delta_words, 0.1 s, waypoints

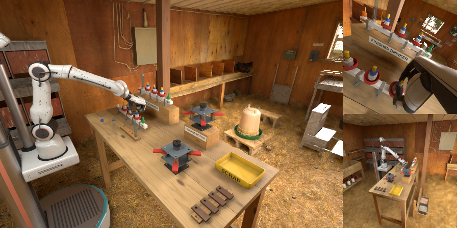R -260 557 1243, -7 98 16, 77 -5 63, 7, tips 24 46 154, 25 85 156, 9 64 89, -15 61 80, -32 60 73. Base. Camera 1522, 0 41 91, 100 0 0

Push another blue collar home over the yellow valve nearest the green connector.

R left 2 down 22 away 1 tipaway 0 close 7t505533482i506470481m500500499r500501499l501500500 B500500500
